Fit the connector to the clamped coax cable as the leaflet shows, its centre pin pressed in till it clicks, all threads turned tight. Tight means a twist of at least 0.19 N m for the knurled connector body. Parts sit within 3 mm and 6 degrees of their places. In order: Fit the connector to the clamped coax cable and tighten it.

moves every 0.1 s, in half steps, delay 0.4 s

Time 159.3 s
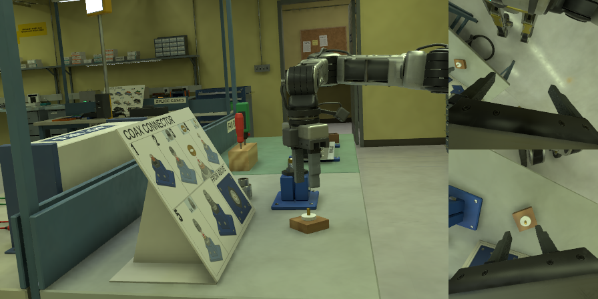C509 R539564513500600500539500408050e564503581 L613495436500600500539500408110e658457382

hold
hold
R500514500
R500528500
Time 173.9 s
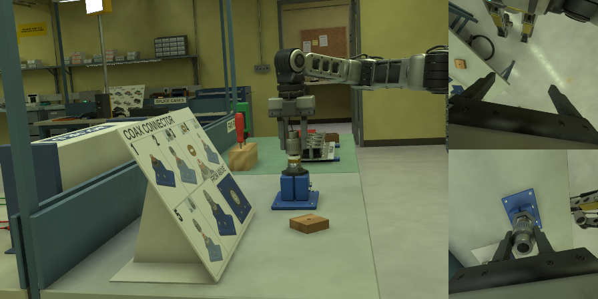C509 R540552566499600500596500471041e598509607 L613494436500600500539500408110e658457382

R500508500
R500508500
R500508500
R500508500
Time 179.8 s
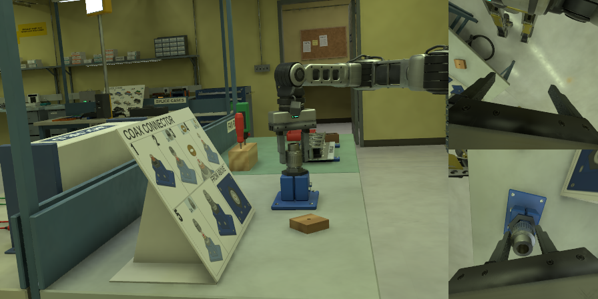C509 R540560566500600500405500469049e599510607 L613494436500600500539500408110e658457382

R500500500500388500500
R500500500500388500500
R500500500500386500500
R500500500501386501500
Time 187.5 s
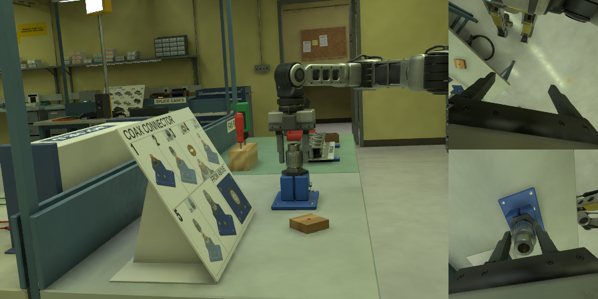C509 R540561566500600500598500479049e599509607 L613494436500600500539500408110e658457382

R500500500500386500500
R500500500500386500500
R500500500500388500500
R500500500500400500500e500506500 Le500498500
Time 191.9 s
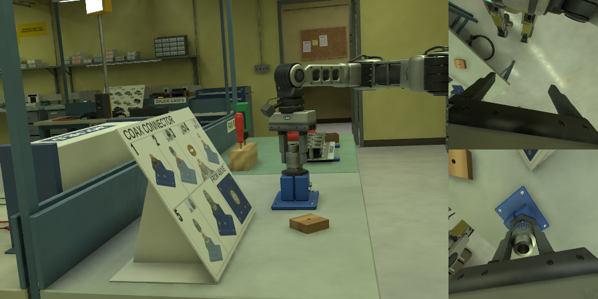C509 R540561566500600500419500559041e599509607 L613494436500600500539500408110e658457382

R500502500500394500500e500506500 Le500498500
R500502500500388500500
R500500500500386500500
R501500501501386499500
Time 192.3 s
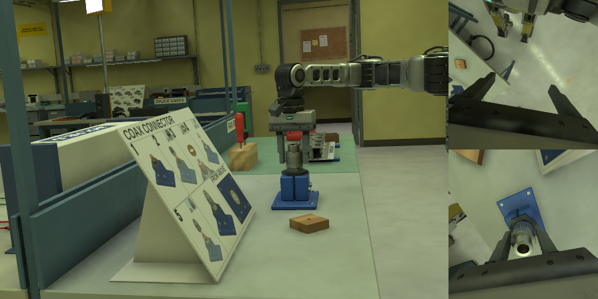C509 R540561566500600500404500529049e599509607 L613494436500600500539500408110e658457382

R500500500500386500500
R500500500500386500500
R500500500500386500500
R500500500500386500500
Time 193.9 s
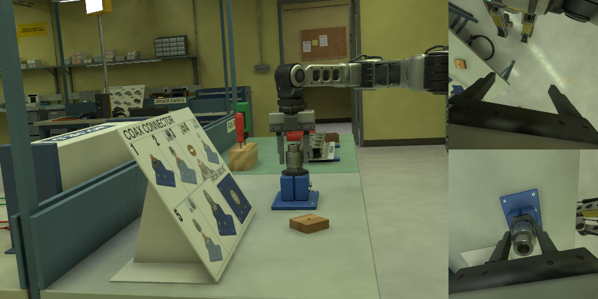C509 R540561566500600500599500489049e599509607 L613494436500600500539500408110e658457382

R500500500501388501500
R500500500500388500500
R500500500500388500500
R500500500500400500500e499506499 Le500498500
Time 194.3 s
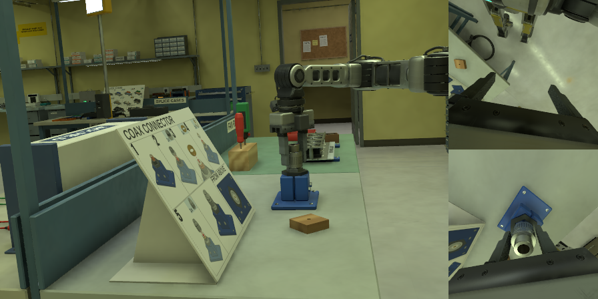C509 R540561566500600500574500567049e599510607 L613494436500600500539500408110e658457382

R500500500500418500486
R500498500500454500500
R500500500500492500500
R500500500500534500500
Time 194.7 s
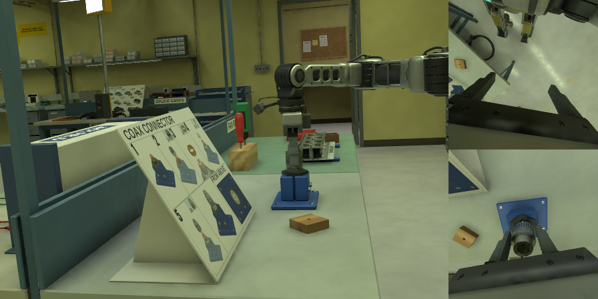C509 R540561566500600500502500600049e599509607 L613494436500600500539500408110e658457382

R500500500500566500493
R500500500500590500504
R500500500500606500500
R500500500500612500500
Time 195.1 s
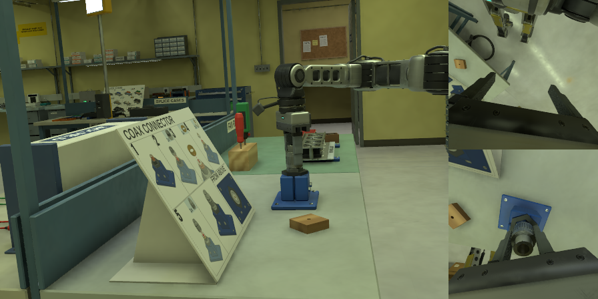C509 R540561566500600500479500598041e599510607 L613494436500600500539500408110e658457382

R500500500500614500500
R500500500500614500500
R500500500500614500500e499506499 Le500498500
R500500500500614500500
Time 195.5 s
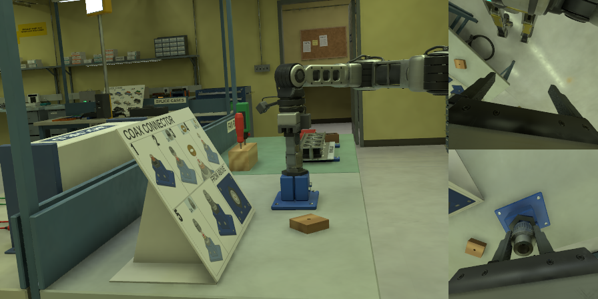C509 R540561566500600500545500589041e599510607 L613494436500600500539500408110e658457382

R499500499500614500500
R499500499500614500500
R499500499499614501500
R499500499499614501500
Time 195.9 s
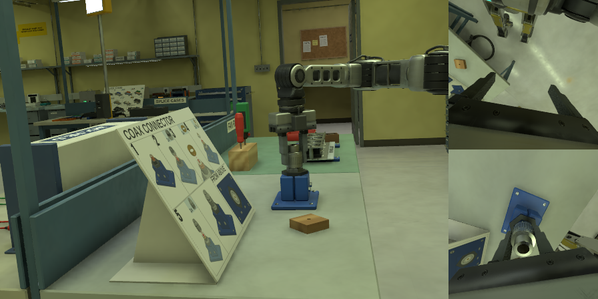C509 R540561566500600500597500526041e599510607 L613494436500600500539500408110e658457382

R499500499500614500500
R499500499500614500500
R499500499500614500500e500504500
R497500500499614501500
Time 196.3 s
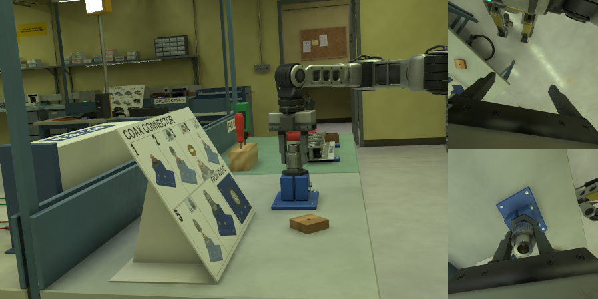C509 R540561566500600500584500446041e599510607 L613494436500600500539500408110e658457382

R497500500499614501500
R497500500500614500500
R497500500500614500500
R497500500499614501500
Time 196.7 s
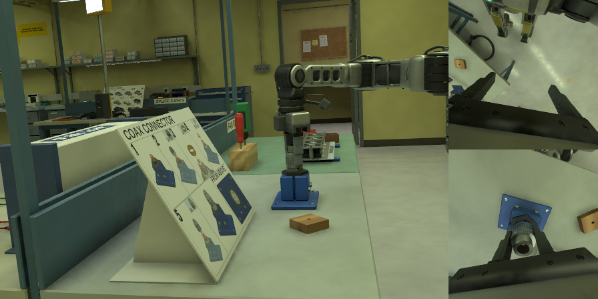C509 R540561566500600500516500401041e599510607 L613495436500600500539500408110e658457382

R499500501499614501500
R499500501500614500500e500506500 Le500498500
R499500501500614500500
R499500501499614501500
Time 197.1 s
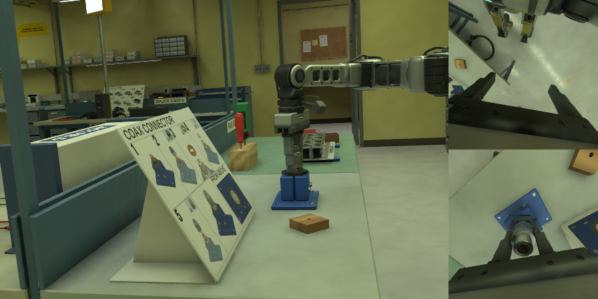C509 R540561566500600500438500422041e599509607 L613494436500600500539500408110e658457382

R499500501499612501500
R499500501501600501500
R499500501501582501500
R499500501500548500500
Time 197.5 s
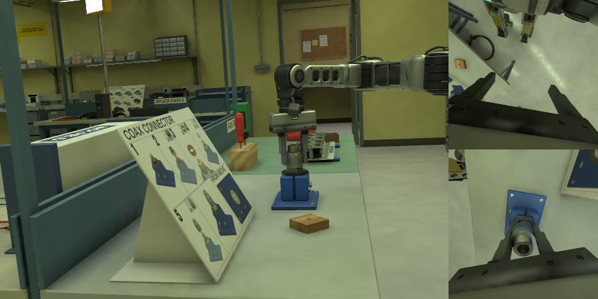C509 R540561566500600500400500494041e599510607 L613494436500600500539500408110e658457382

hold
hold
R500500500501500501500
hold
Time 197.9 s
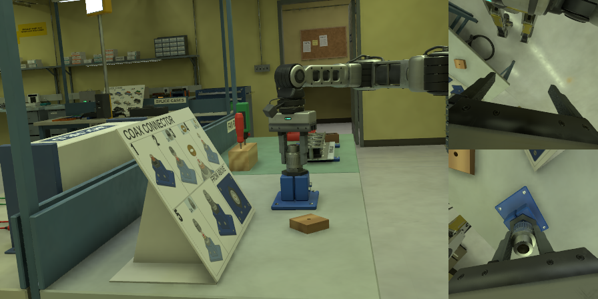C509 R540561566500600500418500557041e599510607 L613494436500600500539500408110e658457382

hold
R499500501500498500510
R499500501500490500508
R499500501500464500500
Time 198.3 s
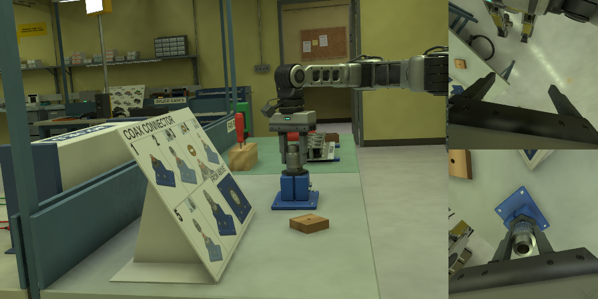C509 R540561566500600500419500559041e599510607 L613494436500600500539500408110e658457382

R500500500500434500500
R501500499500408500500
R501500499500394500500e501506501 Le500498500
R500500500500388500500
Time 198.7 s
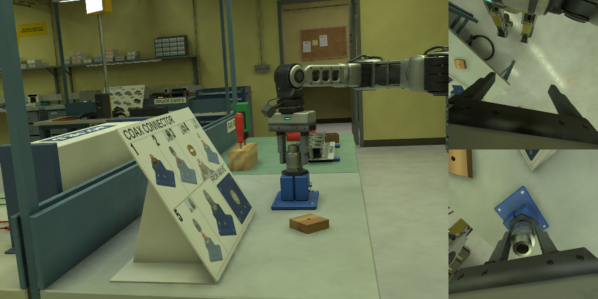C509 R540561566500600500416500554049e599510607 L613494436500600500539500408110e658457382

R500500500500386500500
R500502500500386500500
R500500500500386500500
R500500500500386500500
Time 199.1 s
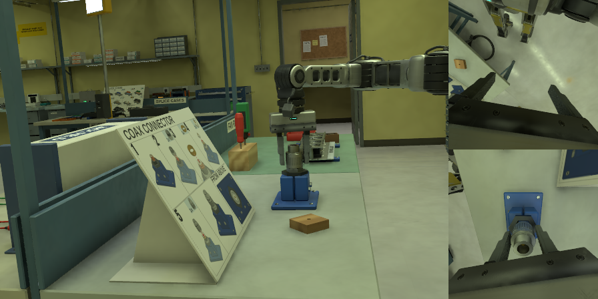C509 R540561566500600500401500489049e599510607 L613494436500600500539500408110e658457382

R500500500500386500500
R500500500500386500500
R500500500500388500500e500506500 Le499500499
R500500500500388500500
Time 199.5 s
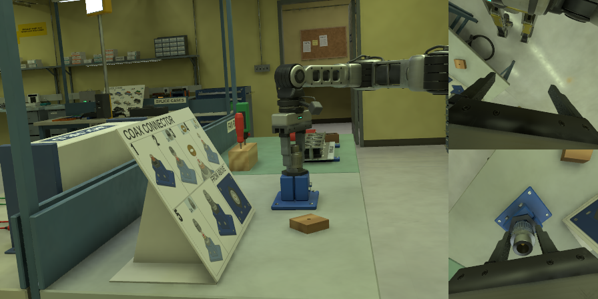C509 R540561566500600500442500419049e599510607 L613494436500600500539500408110e658457382

R500500500500386500500
R501502501501386499500
R500500500501386501500
R500500500500386500500
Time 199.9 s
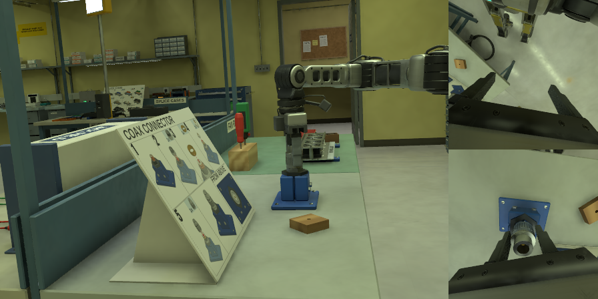C509 R540561566500600500521500402049e599510607 L613494436500600500539500408110e658457382

R500500500500386500500
R500500500500386500500
R500500500500386500500e500504500
R500500500500386500500
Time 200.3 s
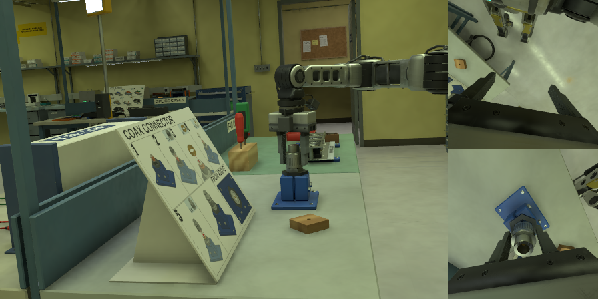C509 R540561566500600500587500450049e599510607 L613494436500600500539500408110e658457382

R499498499500386500500
R500498500500386500500
R500500500500386500500
R500500500500388500500
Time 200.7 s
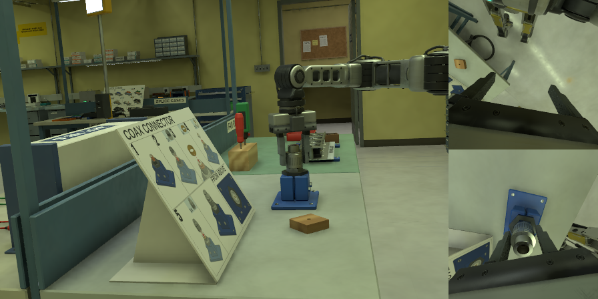C509 R540561566500600500595500531049e599510607 L613495436500600500539500408110e658457382

R500500500500390500500
R500500500500400500500e501506501 Le500498500
R500500500500418500486
R500500500499454501500
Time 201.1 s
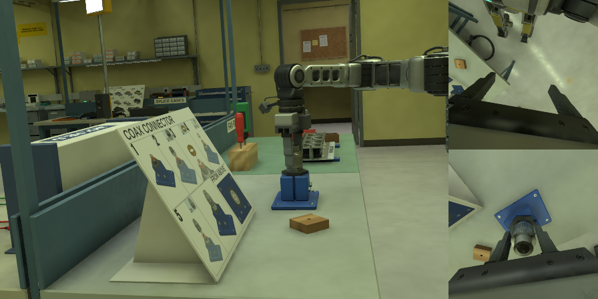C509 R540561566500600500540500591049e599510607 L613494436500600500539500408110e658457382

R500502500500486500500
hold
R500502500500502500494
hold
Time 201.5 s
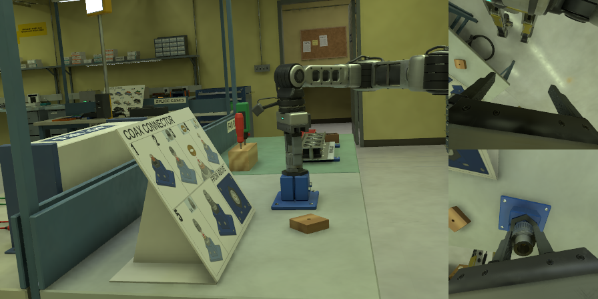C509 R540561566500600500476500597041e599510607 L613494436500600500539500408110e658457382

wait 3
R500502500500526500500
R500502500500556500500
R500502500500586500500
R500502500500604500500
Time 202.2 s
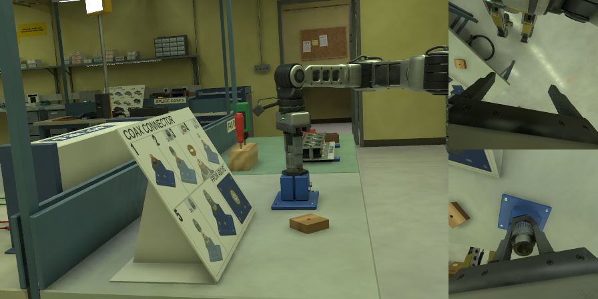C509 R540561566500600500474500597041e599510607 L613494436500600500539500408110e658457382

R500502500500612500500
R500502500500614500500
R500502500500614500500
R500502500500614500500e500506500 Le500498500
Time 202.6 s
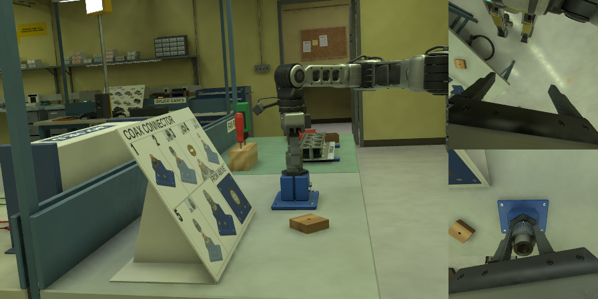C509 R540561566500600500520500598041e599510607 L613494436500600500539500408110e658457382

R499502499500614500500
R499502499500614500500
R499502499500614500500
R499502499500614500500
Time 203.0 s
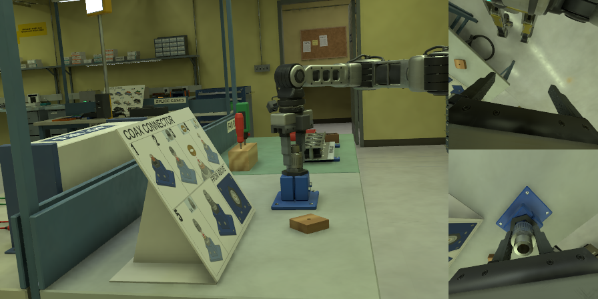C509 R540561566500600500580500560041e599509607 L613494436500600500539500408110e658457382

R499502499500614500500
R499502499500614500500
R499502499500614500500
R499502499499614501500e500504500
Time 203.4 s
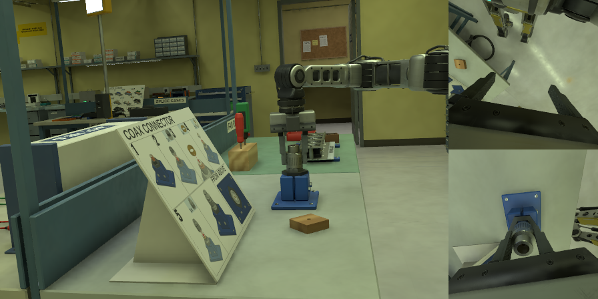C509 R540561566500600500598500480041e599510607 L613494436500600500539500408110e658457382

R497502500499614501500
R497502500500614500500
R497502500500614500500
R497502500500614500500
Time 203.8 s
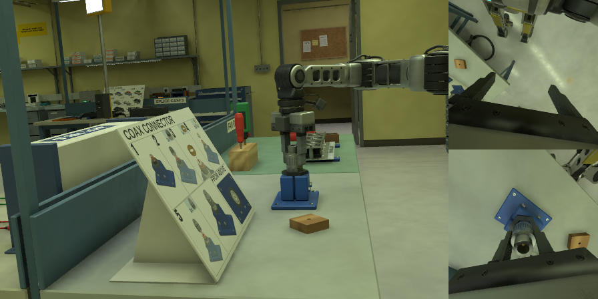C509 R540561566500600500551500414041e599509607 L613494436500600500539500408110e658457382

R497502500500614500500
R497502500500614500500
R499502501500614500500e500506500 Le500498500
R499502501500610500500
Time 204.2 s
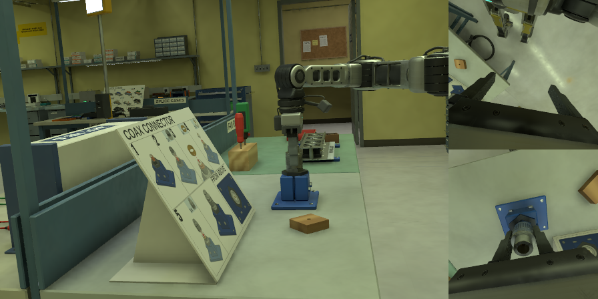C509 R540561566500600500471500404041e599510607 L613494436500600500539500408110e658457382

R499502501500594500500
R499502501501576501500
R499502501501560501500
R499502501500552500500
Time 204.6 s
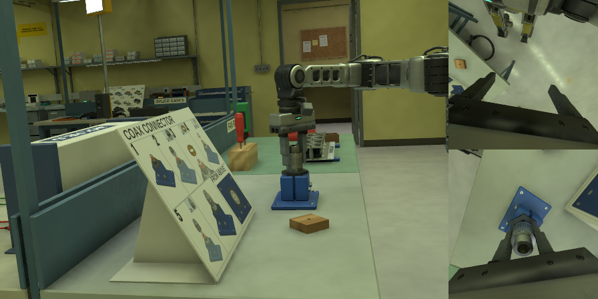C509 R540561566500600500406500467041e599510607 L613494436500600500539500408110e658457382

R499502501500550500500
R499502501500550500500
R499502501500550500500
R500502500500548500500
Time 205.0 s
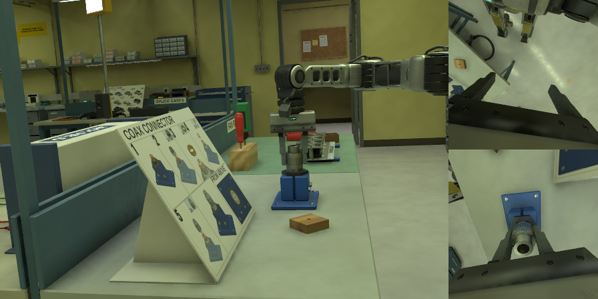C509 R540561566500600500401500514041e599510607 L613494436500600500539500408110e658457382

R500500500500532500500
R500500500500512500500
hold
hold
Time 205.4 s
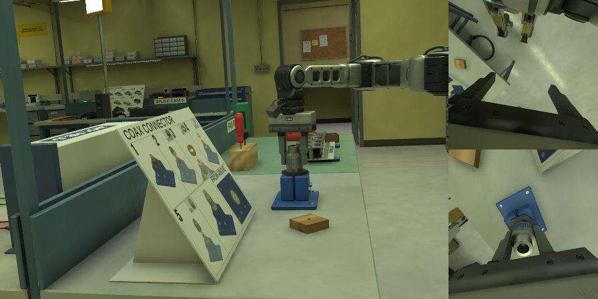C509 R540561566500600500411500547042e599510607 L613494436500600500539500408110e658457382

R499500499500500500516
hold
hold
hold
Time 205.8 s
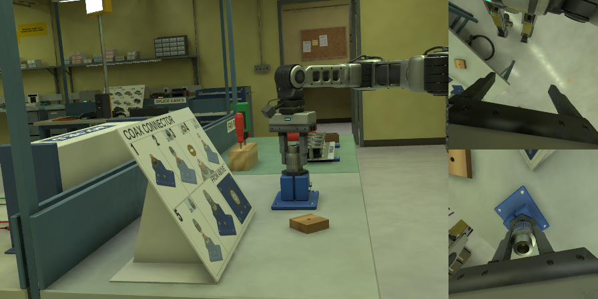C509 R540561566500600500419500558041e599510607 L613494436500600500539500408110e658457382

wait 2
R500500500500498500492
R500500500500490500500
R500500500500462500500
R500500500500432500500
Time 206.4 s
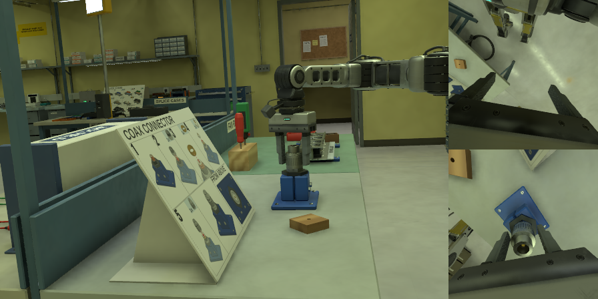C509 R540561566500600500419500558057e599510607 L613494436500600500539500408110e658457382

R500500500500416500500
R500500500500414500500
R500500500500414500500e501506501 Le500498500
R500500500500414500500
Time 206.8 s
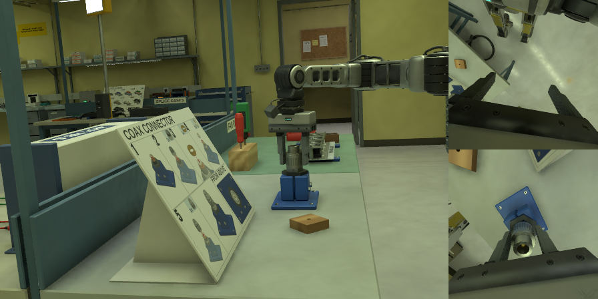C509 R540561566500600500409500542049e599510607 L613494436500600500539500408110e658457382

R499500501500414500500
R501502501500420500500
R500500500500450500500
hold
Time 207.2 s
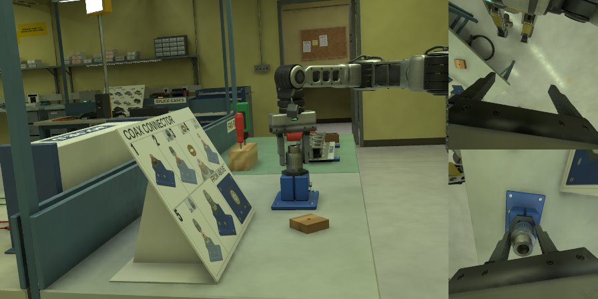C509 R540561565500600500402500480049e599510607 L613494436500600500539500408110e658457382

R500500500500498500500
R500500500500500500486
hold
hold
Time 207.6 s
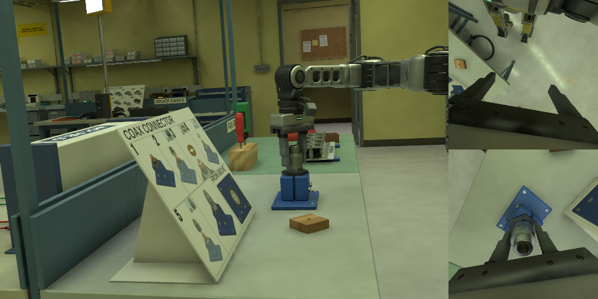C509 R540562566500600500421500438049e599510607 L613494436500600500539500408110e658457382

hold
R500500500500508500493
R500500500500542500500
R500500500500580500500
R500500500500600500500
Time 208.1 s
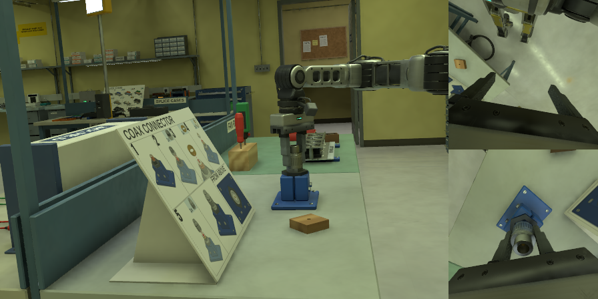C509 R540562566500600500421500438042e599510607 L613494436500600500539500408110e658457382

R499500499500602500500
R499500499500584500504
R499500501499562501500
R499500501500552500500
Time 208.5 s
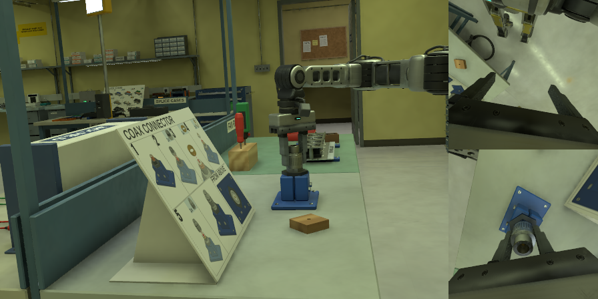C509 R540562566500600500407500462042e599510607 L613494436500600500539500408110e658457382

R499500501500548500500e500508500 Le500498500
R500500500500550500500
R500500500500548500500
R499500499500530500500
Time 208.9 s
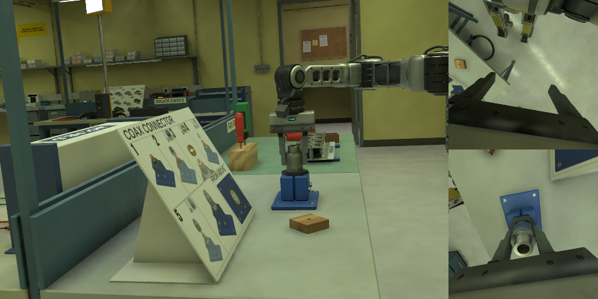C509 R540561566500600500402500521041e599509607 L613494436500600500539500408110e658457382

R500502500500512500500
hold
hold
R499500501500500500516
